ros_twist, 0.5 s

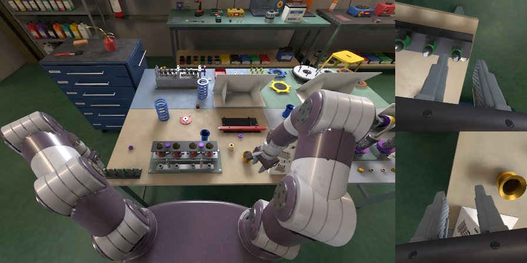R 328 -287 937, 0 0 -100, 91 41 0, 38. L 349 513 882, -1 0 -100, 0 100 0, 35. Base. Head 0 52. Camera 17 1 1604, 61 0 -79, 0 -100 0

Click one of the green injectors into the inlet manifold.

right_twist: {linear: {x: -0.001, y: 0.000, z: 0.000}, angular: {x: 0.00, y: 0.00, z: 0.00}}
right_gripper: {position: 0.038}
left_twist: {linear: {x: 0.028, y: -0.012, z: -0.075}, angular: {x: 0.00, y: -0.01, z: 0.02}}
left_gripper: {position: 0.035}
cmd_vel: {linear: {x: 0.000, y: 0.000}, angular: {z: 0.000}}
head: {pan: 0.00, tilt: 0.00}
